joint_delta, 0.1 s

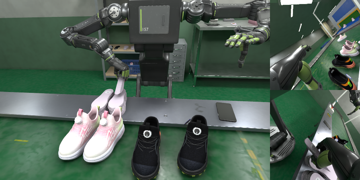R joints 12 69 -41 140 71 -54 -36, 251 -163 92, 10 0 -100, 3 100 0, 0, tips 17 38 120, 19 54 121, 7 44 65, -10 40 60, -21 40 54. L joints 39 91 -48 110 164 -26 -82, 470 307 295, 45 -44 -77, -54 56 -63, 96, tips 15 36 106, 21 -130 107, 4 -130 108, -13 -131 104, -31 -124 84. Torso joints 441. Camera 1147 40 513, -88 -13 -46, -13 99 -3

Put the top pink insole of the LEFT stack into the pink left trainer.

R523496509505519478510500t501516495i501485494m500501498r500501497l500500498 Lt500500500i500500500m500500500r500500500l500499499
